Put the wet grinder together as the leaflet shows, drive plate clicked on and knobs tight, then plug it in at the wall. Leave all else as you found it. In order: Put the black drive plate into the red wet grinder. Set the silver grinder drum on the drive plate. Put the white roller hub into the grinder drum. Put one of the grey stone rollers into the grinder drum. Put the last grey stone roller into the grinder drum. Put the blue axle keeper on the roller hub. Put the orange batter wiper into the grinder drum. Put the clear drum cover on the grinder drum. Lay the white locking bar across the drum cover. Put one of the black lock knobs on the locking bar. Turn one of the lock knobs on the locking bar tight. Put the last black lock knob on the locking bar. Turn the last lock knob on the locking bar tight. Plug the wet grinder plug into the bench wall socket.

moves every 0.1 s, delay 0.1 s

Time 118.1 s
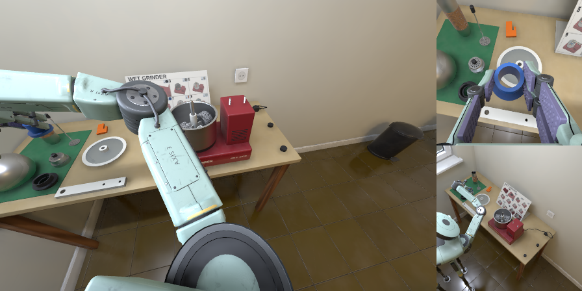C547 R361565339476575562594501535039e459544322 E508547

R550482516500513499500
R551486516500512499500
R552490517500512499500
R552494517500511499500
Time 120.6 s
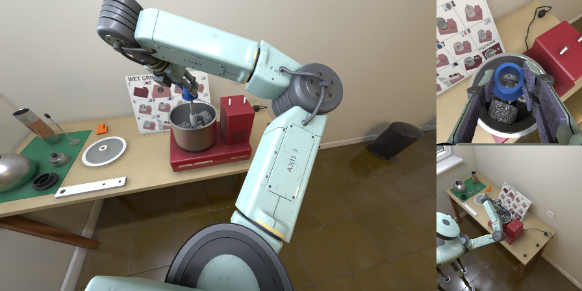C547 R474555373527575561592500460039e542535319 E508547

R501521498
R500526500
R500529501e504507501
R500526500e504498496
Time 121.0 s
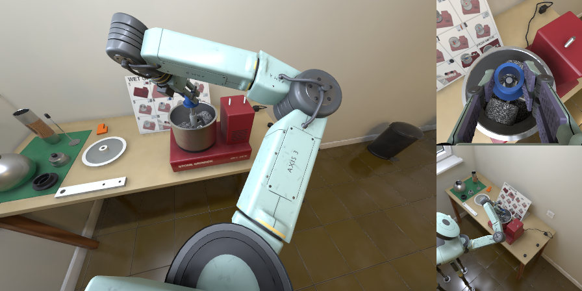C547 R474564373527574561592500460039e544539320 E508547

R500520499e503497496
R500513499e502502500
R500507500
hold
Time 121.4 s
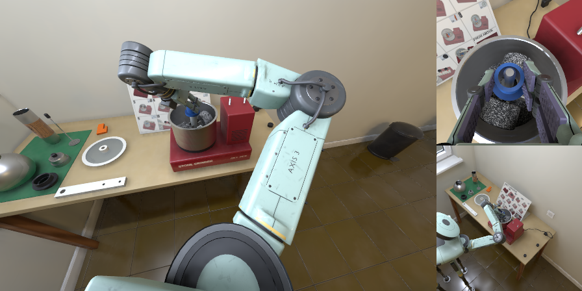C547 R474573373527575561592500460039e546539319 E508547

hold
hold
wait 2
R500502500
R500504500
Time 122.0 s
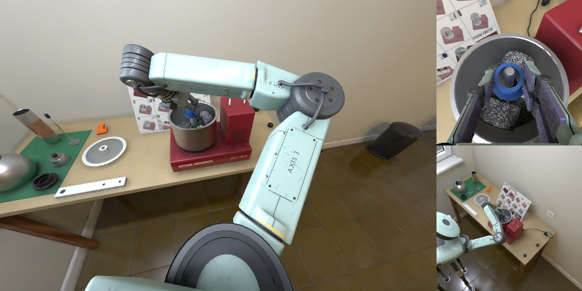C547 R474573373526575561592500460039e546539319 E508547

R500505500
R500505500
R500506500
R500506500
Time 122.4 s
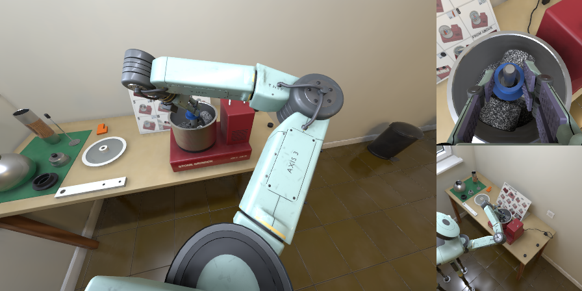C547 R474576373527575561592500460039e546540320 E508547

R500505500
R500505500
R500505500
R500505500
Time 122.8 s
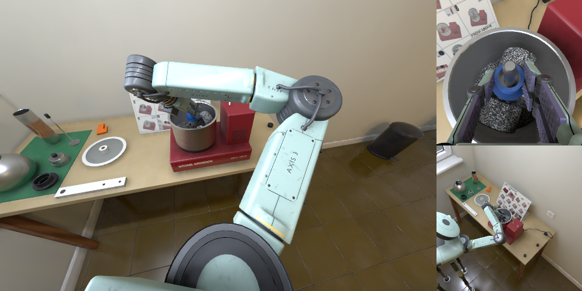C547 R474578373527575561592500460039e546541320 E508547

R500505500
R500505500
R500505500
R501505500
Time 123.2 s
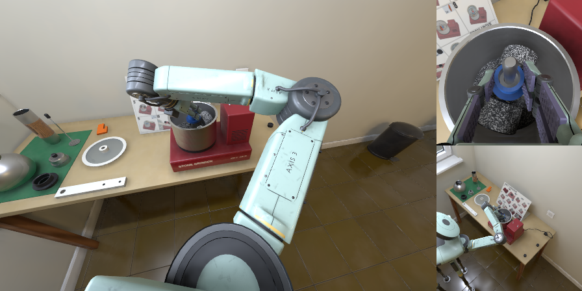C547 R474580373526575561592500460039e547542320 E508547

R501505500
R500505500
R500505500
R500505500
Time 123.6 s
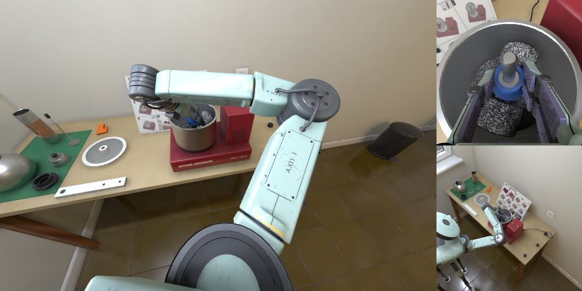C547 R474583373527575561592500460039e547543320 E508547

R500505499
R500505499
R500503500
hold
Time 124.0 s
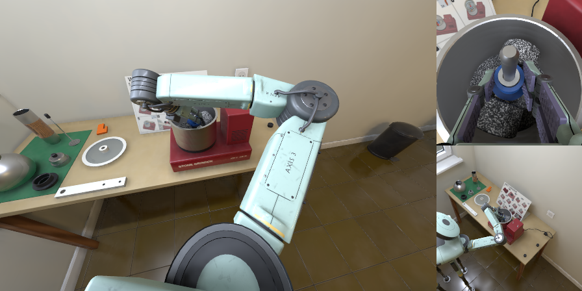C547 R474584373526574561592500460039e547544321 E508547

hold
R500501500500501500511
hold
hold
hold
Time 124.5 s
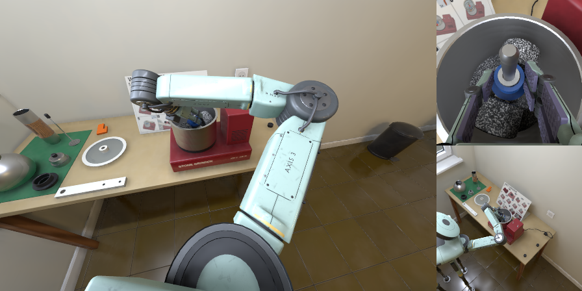C547 R474585372527574561591500460050e547544321 E508547

hold
hold
R500483500
R500465500
R500456500
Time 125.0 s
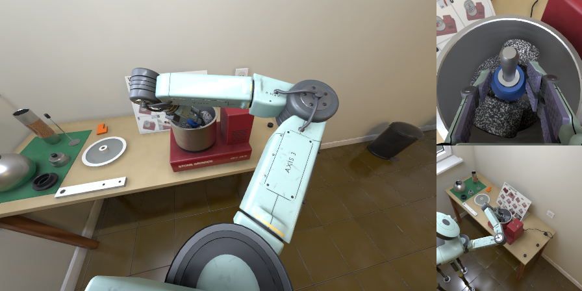C547 R474580372527575561591500460050e546541320 E508547

R499454500
R500459500
R500468500
R500483501
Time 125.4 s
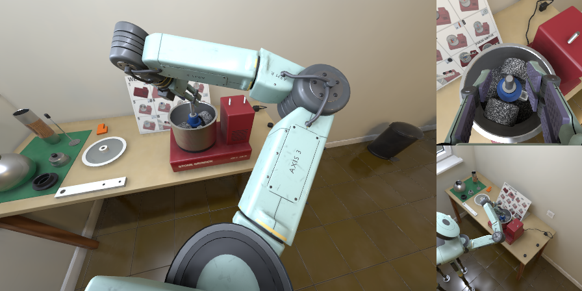C547 R474563372527575561592500460050e545534317 E508547

R500495500
hold
R500500500
hold
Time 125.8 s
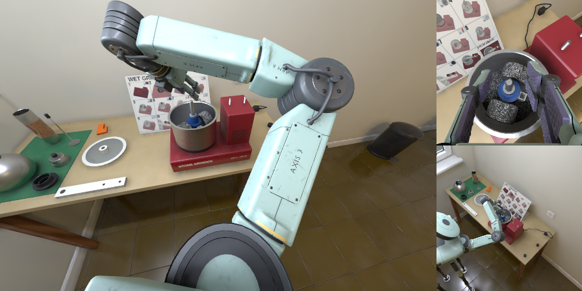C547 R474558372527575561591500460050e544532317 E508547

B500502500
B500505500
B500509500
B501512500
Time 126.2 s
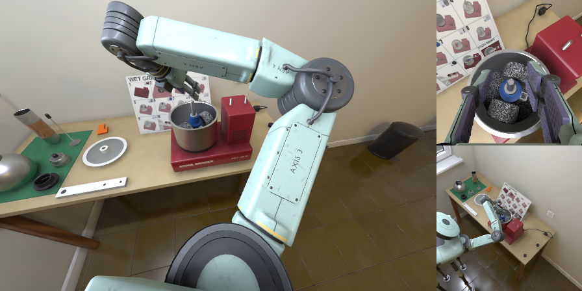C547 R474558373527574561591500460050e544532317 E508547

B501515500
B501519500
B500522500
B501525499
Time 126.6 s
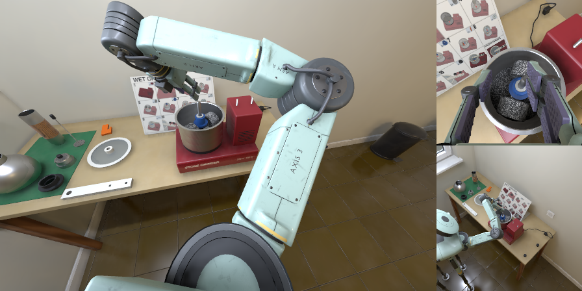C547 R474558373527575561591500460050e545532316 E508547

B501528499
B501531500
B501533500
B501535500
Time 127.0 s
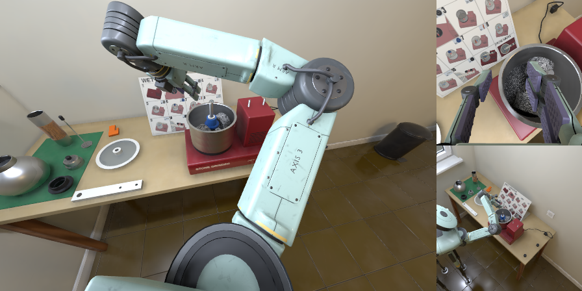C547 R474558373527574561591500460050e544532317 E508547

B501538500
B501540500
B502541499
B502541499
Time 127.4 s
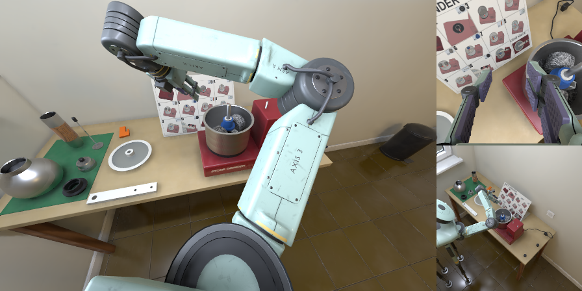C547 R474558373527574561591500460050e544532317 E508547

B501542500
B501544500
B502544499
B502544499
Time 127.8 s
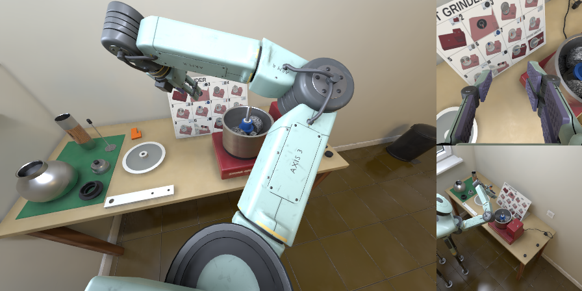C547 R474558373527574561591500460050e544532317 E508547

B502545500
B501544500
B501543500
B501543499
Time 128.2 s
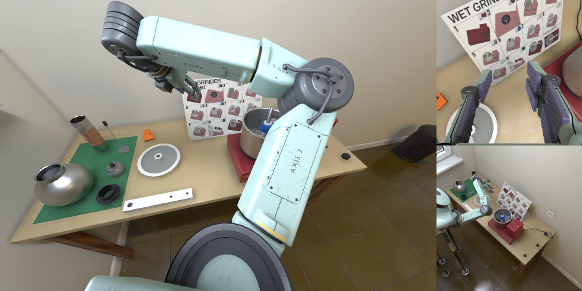C547 R474558373527575561591500460050e546532316 E508547

B502541499
B502539500
B501538500
B501537500
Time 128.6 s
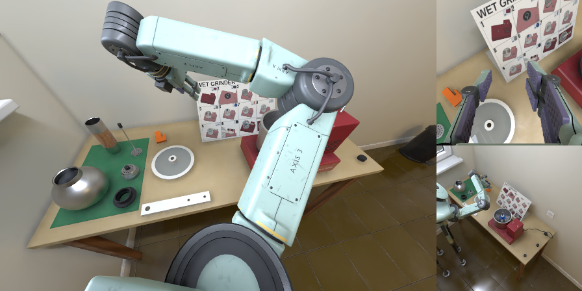C547 R474558373527575561591500460050e546532316 E508547

B501534500
B501532500
B501530499
B501527499
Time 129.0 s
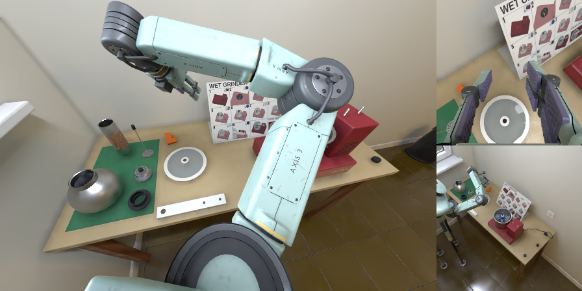C547 R474558373527575561591500460050e545532316 E508547

B501524500
B501520500
B501517500
B500514500
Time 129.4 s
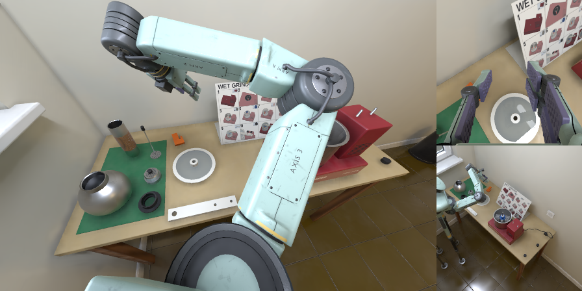C547 R474558373527574561591500460050e544532317 E508547

B500511500
B500507500
B500503500
hold
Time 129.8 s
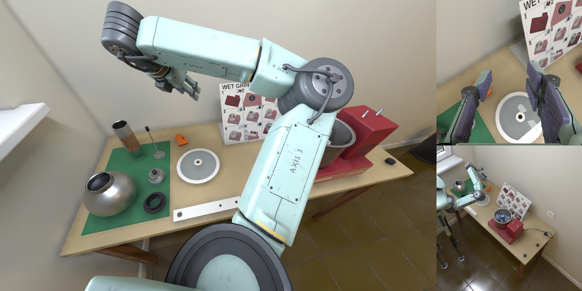C547 R474558373527574561591500460050e544532317 E508547

hold
hold
R500501500500499499516
R498504501500493497500
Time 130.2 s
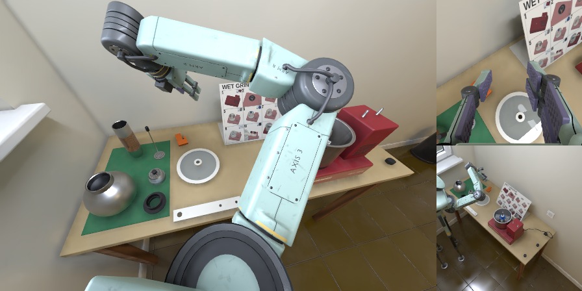C547 R474558373527574561592500460050e544532317 E508547

R497508503500487494500
R497510503500484492500
R496511503500483492500
R496511503500483493500
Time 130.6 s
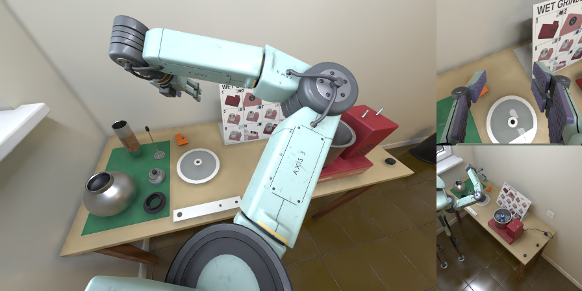C547 R473562374522572566597491478066e546534316 E508547

R496510503500484493500
R496510502500484492500
R496510503500483492500
R496510503500483492500
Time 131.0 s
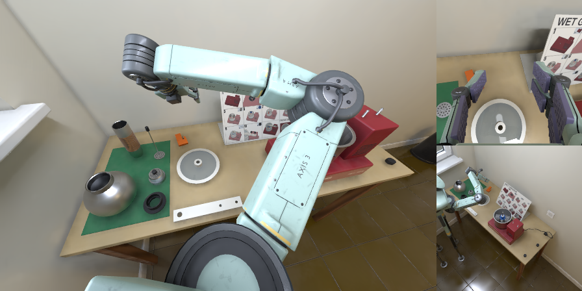C547 R471567375512570570597478506066e551538315 E508547

R496510503500483493500
R496510502500484493500
R497511502500484492500
R496511502500483492500
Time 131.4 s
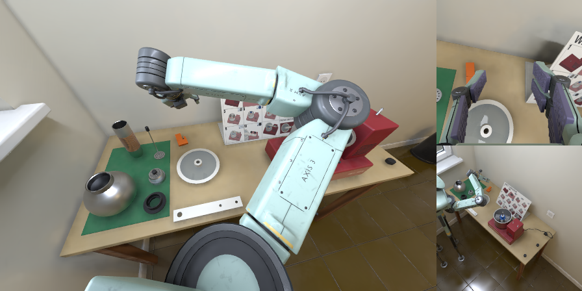C547 R469572376502569572589466530066e555541313 E508547

R496510503500483493500
R496510503500484493500
R496511503500483492500
R497510502500483492500
